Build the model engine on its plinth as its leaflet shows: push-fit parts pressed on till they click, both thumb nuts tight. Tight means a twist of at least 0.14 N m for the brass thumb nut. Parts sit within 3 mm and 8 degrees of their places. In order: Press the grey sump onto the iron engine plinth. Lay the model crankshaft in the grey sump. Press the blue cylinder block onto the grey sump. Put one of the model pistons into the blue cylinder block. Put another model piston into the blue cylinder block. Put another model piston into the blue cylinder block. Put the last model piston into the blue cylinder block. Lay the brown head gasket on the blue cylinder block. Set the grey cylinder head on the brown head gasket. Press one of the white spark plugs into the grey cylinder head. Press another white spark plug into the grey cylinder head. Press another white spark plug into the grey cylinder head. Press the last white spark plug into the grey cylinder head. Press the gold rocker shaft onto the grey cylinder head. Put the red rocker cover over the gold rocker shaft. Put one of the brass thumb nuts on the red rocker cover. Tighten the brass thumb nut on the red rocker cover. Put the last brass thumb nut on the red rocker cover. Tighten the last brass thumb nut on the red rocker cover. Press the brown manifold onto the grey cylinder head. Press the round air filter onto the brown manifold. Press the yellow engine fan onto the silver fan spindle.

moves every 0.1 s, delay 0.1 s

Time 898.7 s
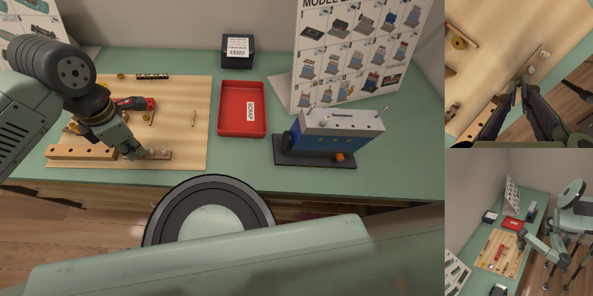C561 R441600303500600500563500422009e414553218 E492561

R500485500
R500484500
R500487500
R500493500
hold
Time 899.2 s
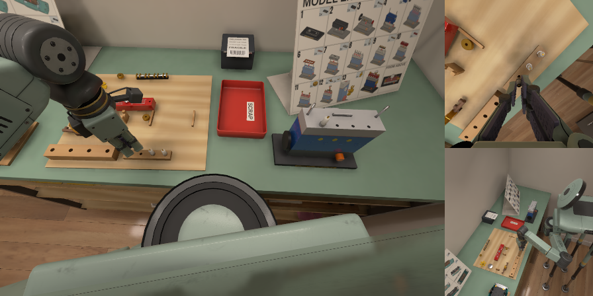C561 R441594303500600500563500422009e415550219 E492561

R500500500
hold
R501498501
R506490506
R513482513
R523478521
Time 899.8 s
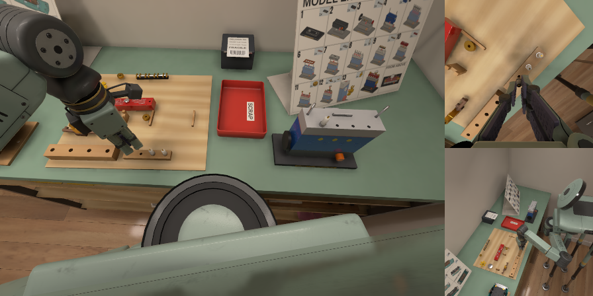C561 R442591305500600500563500422009e415548220 E492561

R530478528
R535480533
R536482534e498486553
R537483532e499493554
R539484532e501497558
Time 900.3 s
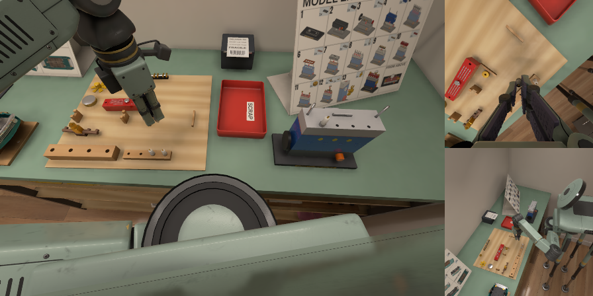C561 R458580320499600500563500422009e414536243 E492561

R539485530e507492553
R540485529
R542485527501501500500e516489548
R542486525501503499500e517497550
R544486522500507499500e521494547
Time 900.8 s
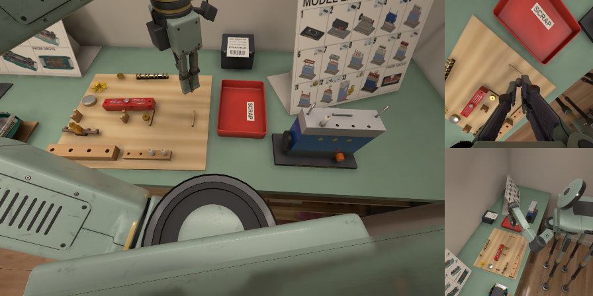C561 R480571336500600500563500422009e419530273 E492561

R546486519500511500500e524497548
R548486514501512500500e526502548
R548487509501512499500
R550486503501513499500
R549487496500512500500
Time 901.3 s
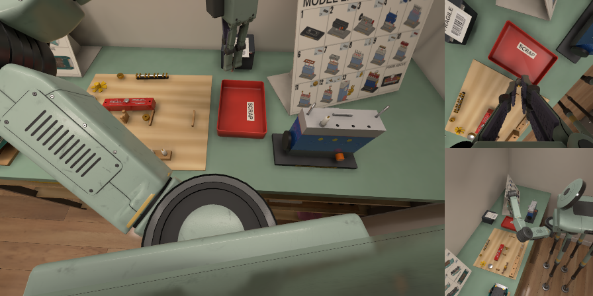C561 R506563345500600500547500412009e433528298 E492561

R549488489500512500500e532500532
R547490483500512499500e530504530
R544492476500512499500e528496520
R540493470500512500500e527492514
R537495465500512500500e527502519
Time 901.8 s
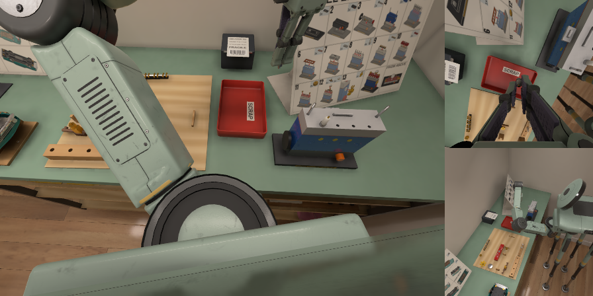C561 R532557338500600500525500403009e450525313 E492561

R534496463500512499500e527504518
R531498460500512499500
R529501456499512500500
R524504457499510500500e527504514
R520508462499507499500e525508515
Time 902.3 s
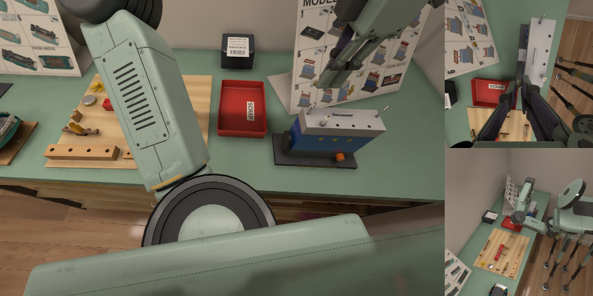C561 R551555317500600500502501400009e465523320 E492561

R513512474e515503508
R506513485e505501503
R501511494e500503502
R500508499
R500506500500500500500
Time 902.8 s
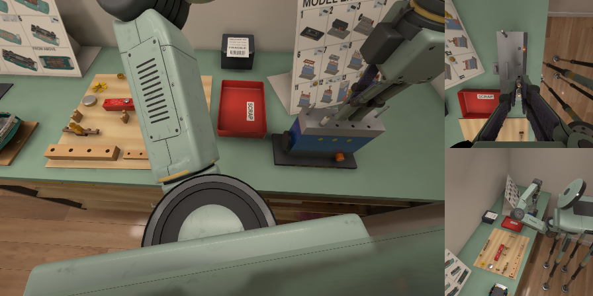C561 R557561304500600500496500400009e472525324 E492561

R500504501
R500502501
hold
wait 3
R500501500
R500503499
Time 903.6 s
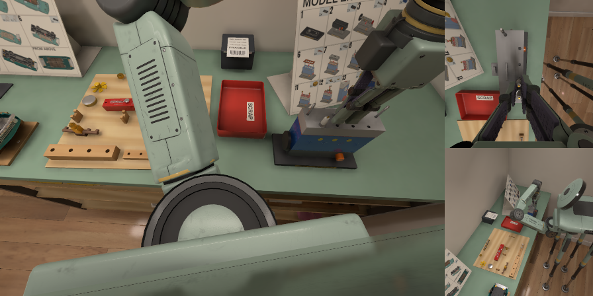C561 R557563305500600500496500400009e472526325 E492561

R500505499
R500506500
R499506500
R500506500
R500504500
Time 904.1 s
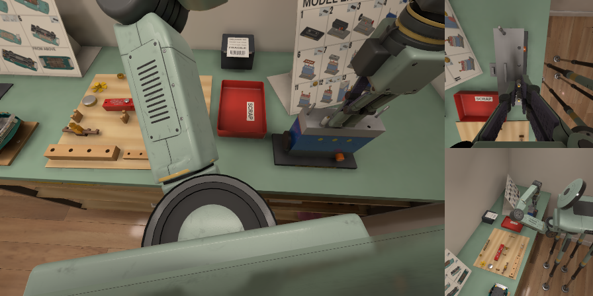C561 R557566304500600500496500400009e471527325 E492561

hold
hold
R500505500
R500508500
R500510500
R500512500
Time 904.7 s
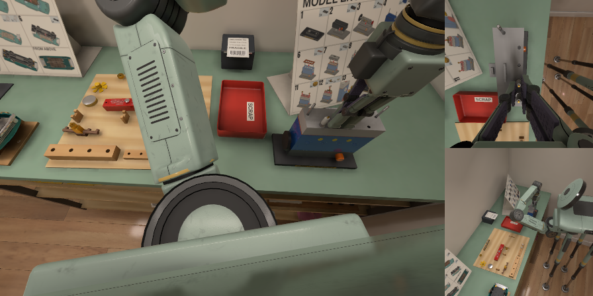C561 R557566304501600500496500400009e471527325 E492561

hold
hold
R500506500
R500503500
R500501500
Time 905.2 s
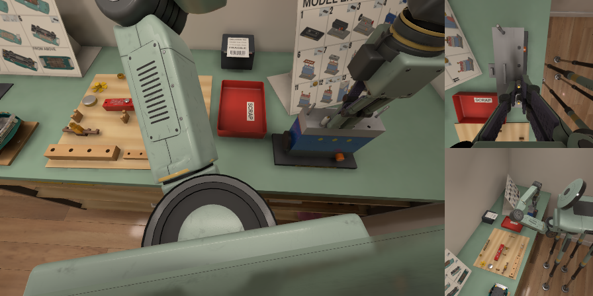C561 R557567304501600500496500400009e471528325 E492561

R500499500
hold
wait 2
R500499500500500500513
hold
hold
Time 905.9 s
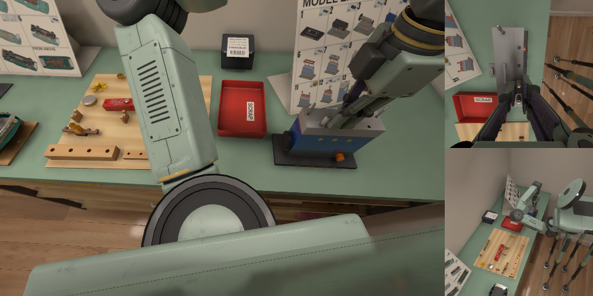C561 R557566304501600500496500400012e471527325 E492561

hold
hold
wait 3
R499487500
R498473500500498500503
R491468502500493500500
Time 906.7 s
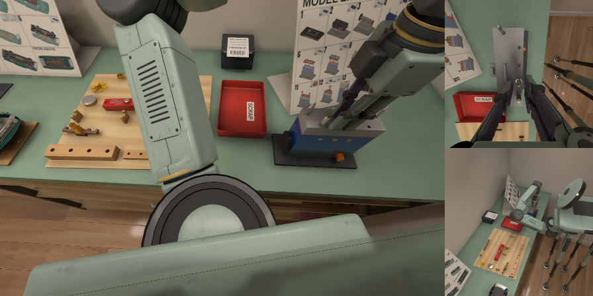C561 R557564304501600500496500400022e471527325 E492561

R481471504500487501500
R467482508500484501500
R457494509500482500500
R453503510500482500500
R452508509500481501500
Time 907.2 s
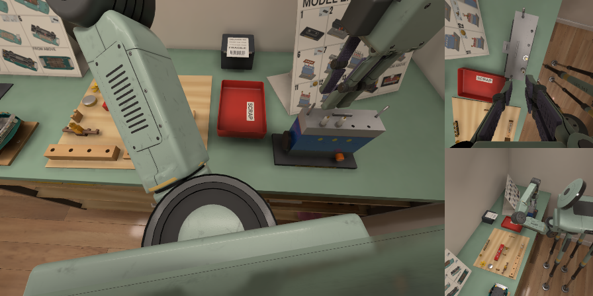C561 R543552307501600500520500402025e459523317 E492561

R453512508500481501500
R453514507500482501500
R453516506500482501500
R454516505500482500500
R453517504500481500500e461514455
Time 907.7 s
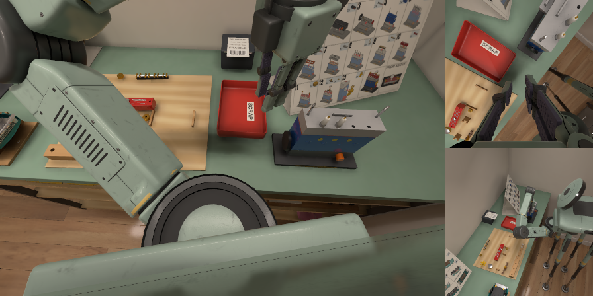C561 R517559311501600500553500415025e434533304 E492561

R453517503500481501500e464504442
R453516501499481501500e470503439
R452516500499481501500e475504438
R454516498500482501500e481505440
R455515496501482501500e487504439
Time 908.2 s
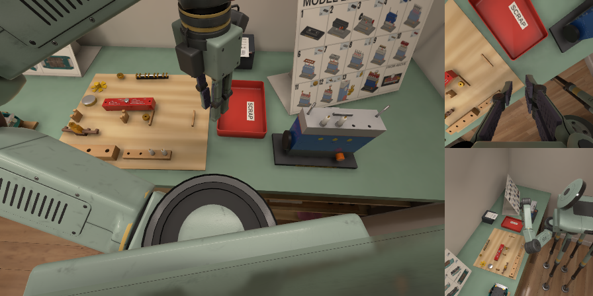C561 R491568312501600500580499439025e416538273 E492561

R454515494500482500500e492505439
R452515493500481500500e498502438
R454516490500481501500e502502440
R456516487500482501500e504506447
R460520486500483501500e510501448
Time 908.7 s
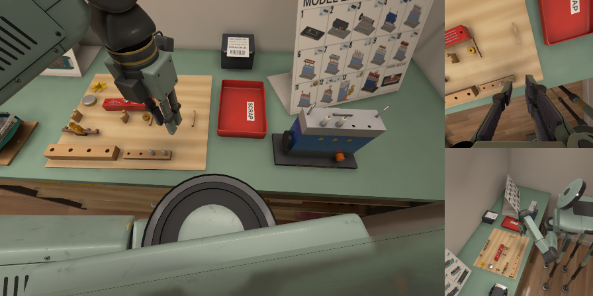C561 R466576309501600500596499471025e412541240 E492561

R467523486500484501500e511502456
R478522490500487501500e507505471
R490518496500491501500e501507487
R497512499500495501500e499505495
R500507500e499503499
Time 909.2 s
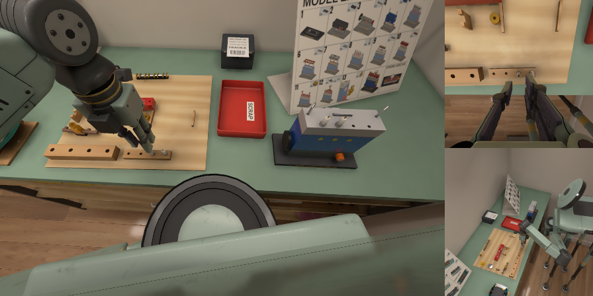C561 R450588303500600500600500497025e416544221 E492561

Re500499499
hold
hold
hold
R501513500
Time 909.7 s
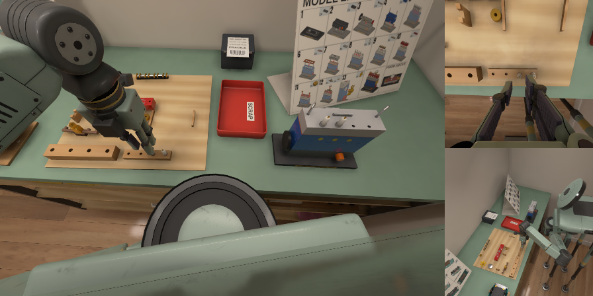C561 R450589303500600500600500499025e416545221 E492561

R501525500
R501525500
R501518500
R500509500
R500503500
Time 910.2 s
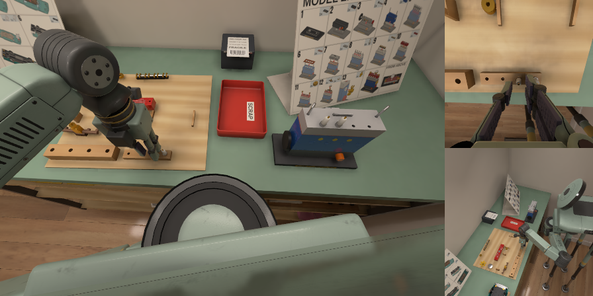C561 R451599303500600500600500498025e414549221 E492561

hold
R500500500501500499475
hold
R500500500500500500500
hold
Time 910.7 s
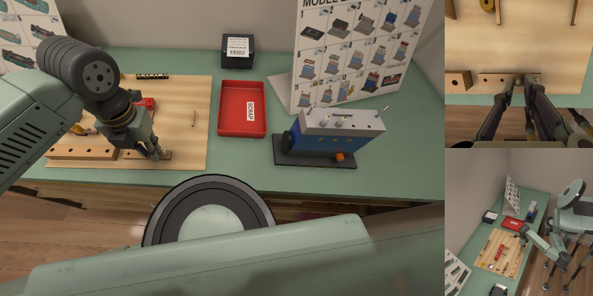C561 R451600303501600501600499498018e414550220 E492561

hold
hold
hold
hold
R500498500
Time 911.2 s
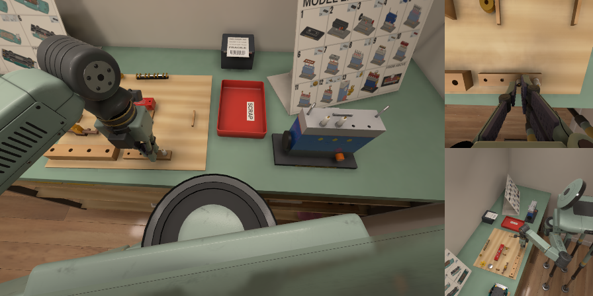C561 R451600303500600500600500498009e414549220 E492561

R500492500
R500486500
R500484500
R500486500
R500492500
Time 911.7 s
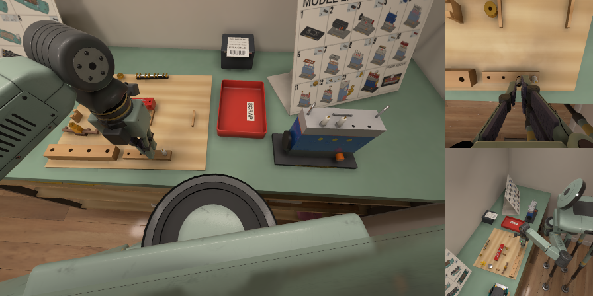C561 R451595303500600501600500498009e415547220 E492561

hold
hold
R508494510500503500500
R517486521500506500500
R527481529500511500500
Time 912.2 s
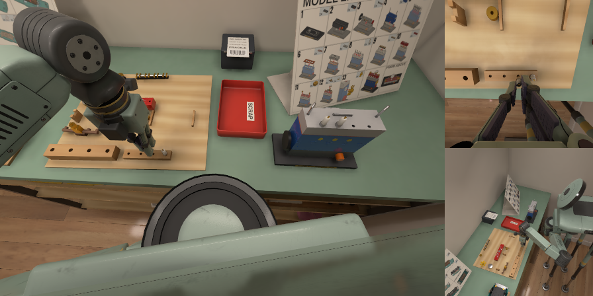C561 R451593303500600500600500498009e415545223 E492561

R534480533500516500500
R538479533500519500500
R540479532501520499500
R541480528501519499500
R544479526500519500500e508497563
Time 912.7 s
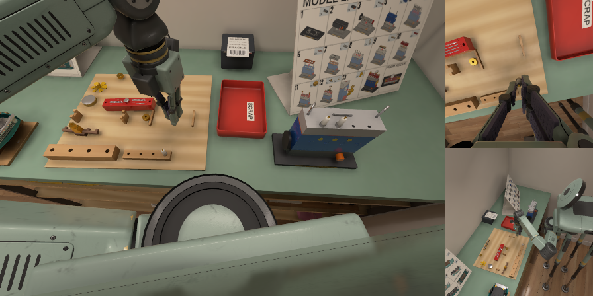C561 R470581321500600500595500468009e414534251 E492561

R546479523500519500500e512499563
R546481520501519499500
R549480515501519499500
R549481511500518500500e525498553
R550482506500519500500e528501552
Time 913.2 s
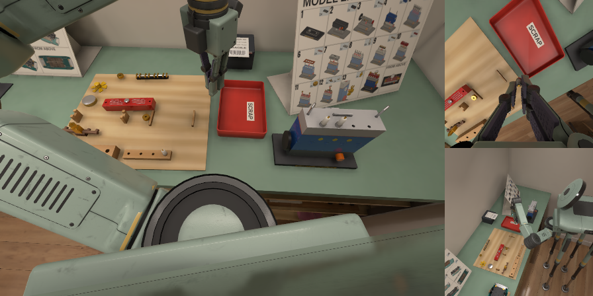C561 R496569333500600500577500436009e424529282 E492561

R552483502500519499500
R552483496500519499500
R551485491500519499500e536495535
R551487486501519499500e539502538
R550488481500519500500e540498532
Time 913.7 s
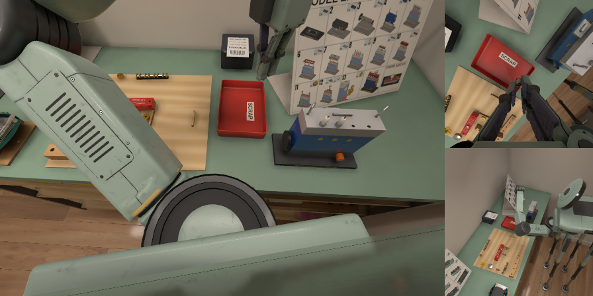C561 R524560333500600500549500413009e442526306 E492561

R549490476500519500500
R546492473500519499500e541497523
R543495469500519499500e542505525
R541499466500518499500e543501519
R538504463500516500500e540498513
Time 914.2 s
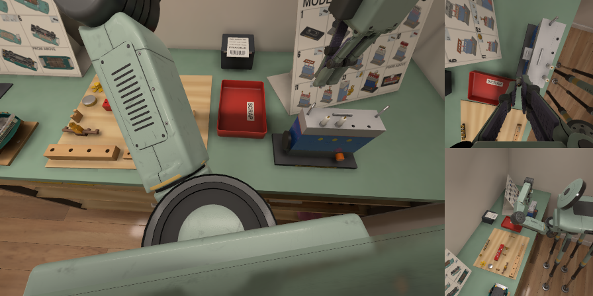C561 R548555321500600500518500402009e465525321 E492561

R532508465499513500500e539507516
R520512476499508499500e527512514
R510515488e511509507
R503513495e502505503
R501509499e499503502
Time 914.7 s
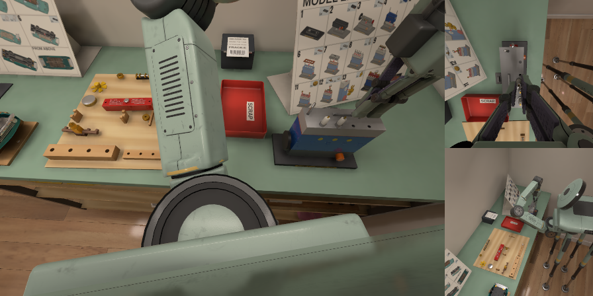C561 R564559304500600500495500400009e482527328 E492561

R500506500e499503502
R499504500
hold
R500501500
hold
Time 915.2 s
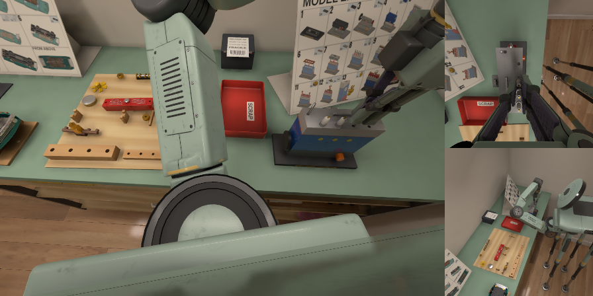C561 R564563304501600500495500400009e481528328 E492561

hold
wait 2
R501502500
R501504500
R500506500
R500506500
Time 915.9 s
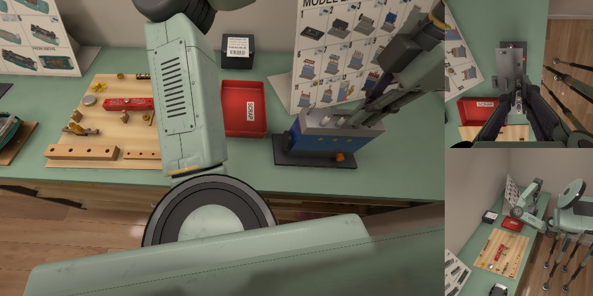C561 R565564304501600499495499400009e481529329 E492561

R500508500
R500509501500500501500
hold
hold
R500505501
R500502501
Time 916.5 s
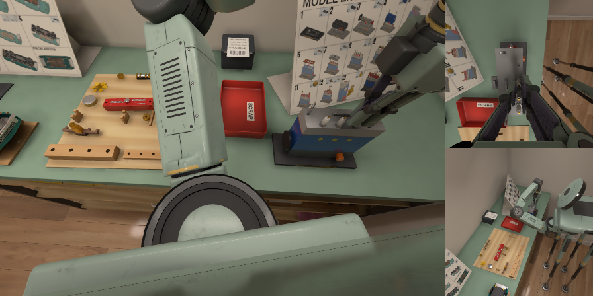C561 R565564304501600500495500400009e481529329 E492561

R500499500
R500496500
R500496500
hold
hold
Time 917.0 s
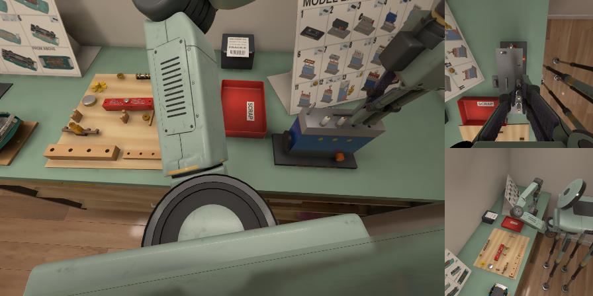C561 R565563304500600500495500400009e482528328 E492561

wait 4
R499501500
R499502500
R499504500
R500506500
R500507500
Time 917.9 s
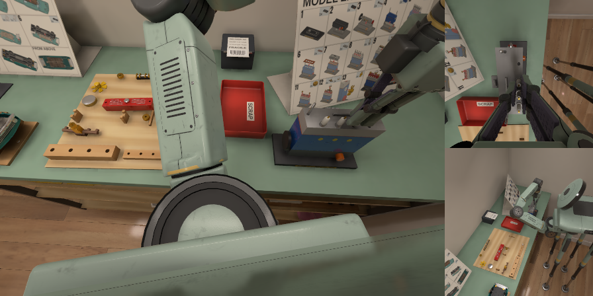C561 R564564304500600500495500400009e481529329 E492561

R500506500
R500503500
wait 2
R500505500
R500507500
R500510501
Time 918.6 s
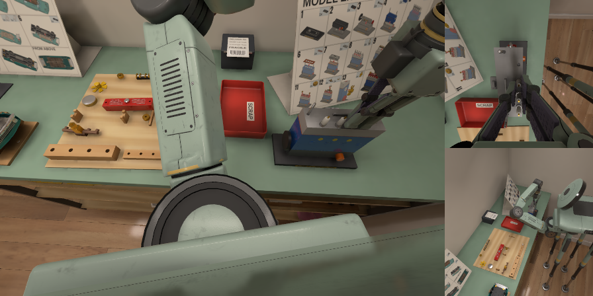C561 R565566304501600500495500400009e481529329 E492561

R500512501500500501500
hold
hold
R500506500
R500503500
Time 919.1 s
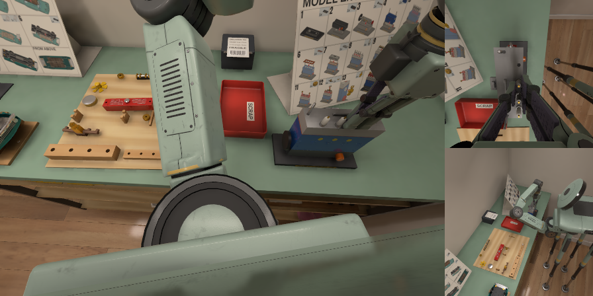C561 R565567304501600500495500400009e481530329 E492561

R500501500
R500499500
hold
hold
hold
R500499500500500500513
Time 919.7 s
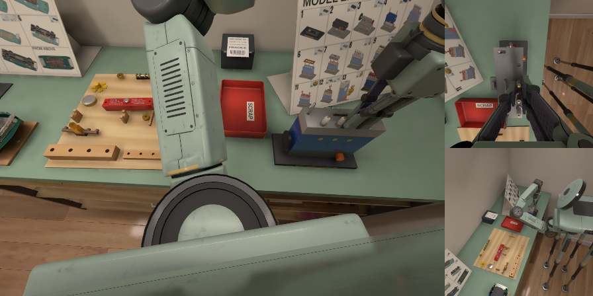C561 R565566304500600500495500400009e481529329 E492561

hold
hold
hold
hold
hold
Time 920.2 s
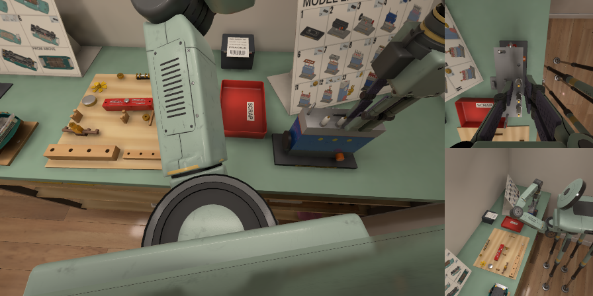C561 R565566304500600500495500400022e481529329 E492561

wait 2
R500487500500499500500
R498474501500498500503
R490469501500493500500
R480473502500488500500
R466482504500485500500
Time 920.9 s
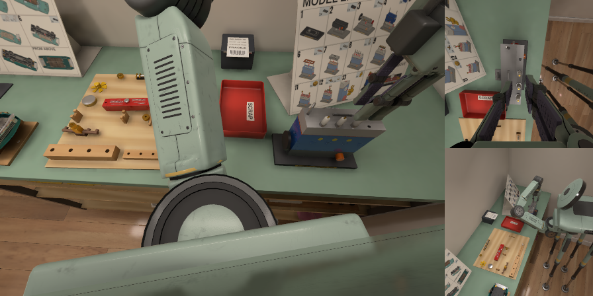C561 R561556304500600500503500400025e480525326 E492561

R454495505500483501500
R449505505500482501500
R448511504500481500500e448517485
R449515504500481500500
R450518504499482501500
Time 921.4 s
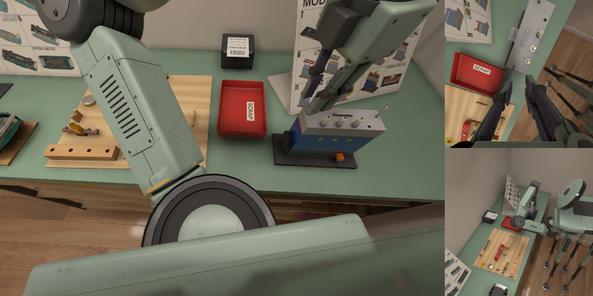C561 R536556307501600501536500407025e456528318 E492561

R451519503499482501500
R450520502500481501500e450517461
R450520501500482501500e451510448
R450520500499482501500e454506437
R450521500499481501500e460505431
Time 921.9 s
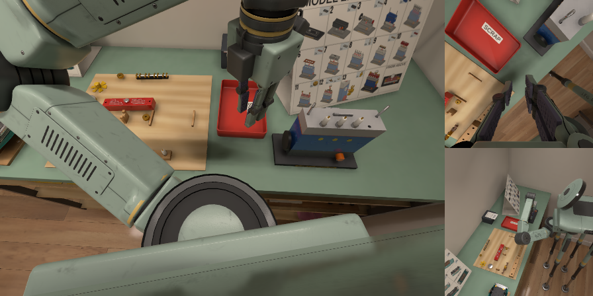C561 R509566308501600500566500425025e428538299 E492561

R452520499500482500500e468508431
R451520498500482500500e475507428
R451520497500482501500e483504426
R452520496500482501500e492504430
R452520494500481501500e499502430
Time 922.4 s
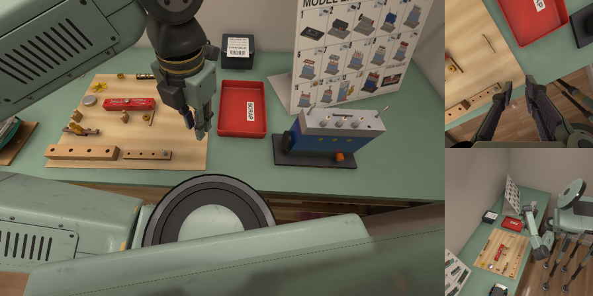C561 R482578307500600500587499451025e412542260 E492561

R453520493500482501500e502506439
R457518492501484501500e505508447
R469515494501488501500e509499459
R480511495500492501500e508497474
R490508498500495501500
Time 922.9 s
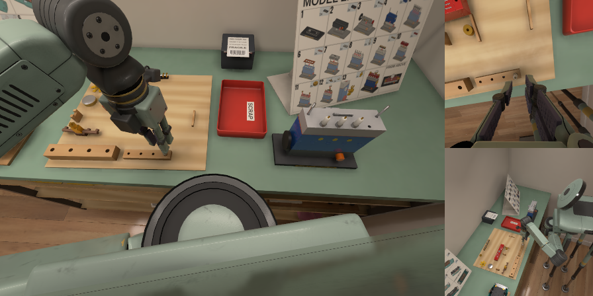C561 R460587303500600500598500479025e413545229 E492561

R497505500
hold
hold
hold
R501514500
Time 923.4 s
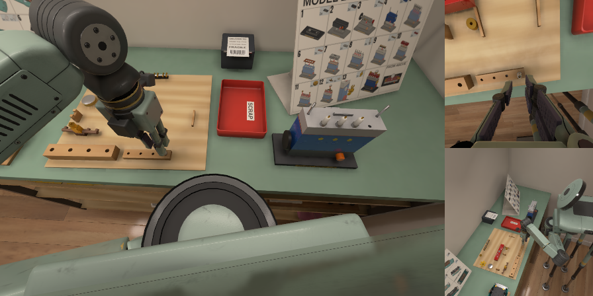C561 R459589302500600500598500482025e414545225 E492561

R501526500500501500500
R501526500
R501518500
R500509500
R500503500
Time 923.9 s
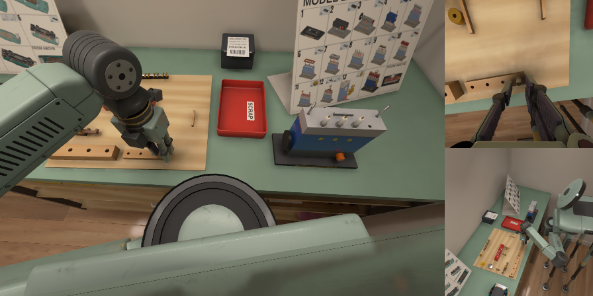C561 R459599302500600500598500481025e413549226 E492561

hold
R500500500500500500475
hold
hold
hold
hold
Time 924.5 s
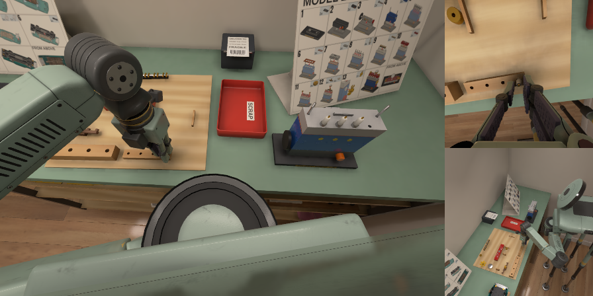C561 R459600302500600500598500481017e413549226 E492561

hold
hold
hold
R500499500
R500492500
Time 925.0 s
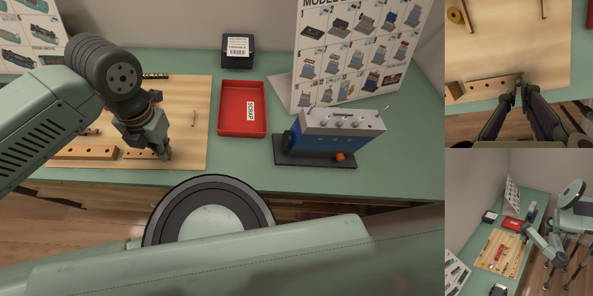C561 R459600302500600500598500481009e413549226 E492561

R500485500
R500484500
R500487500
R500493500
hold
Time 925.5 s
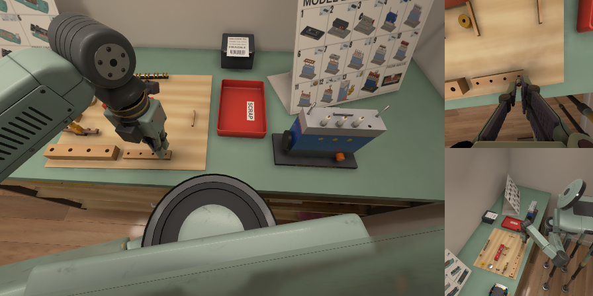C561 R459593302500600500598500481009e413547226 E492561

hold
R511494505500503500500
R523487510500507500500
R534484515500512500500
R541484519500516499500
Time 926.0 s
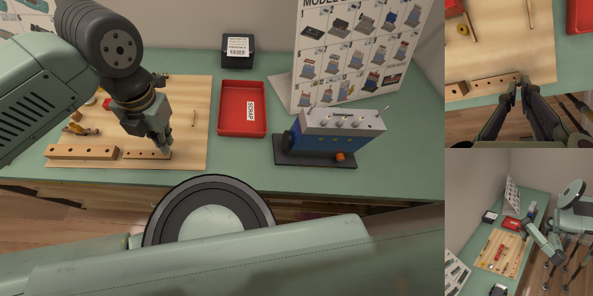C561 R464590304499600500597501476009e413543231 E492561

R544484522500517499500
R544484522500517499500e505486562
R545484522500518499500e508494568
R545485522500518499500e515491563
R545485520500517500500e519494562
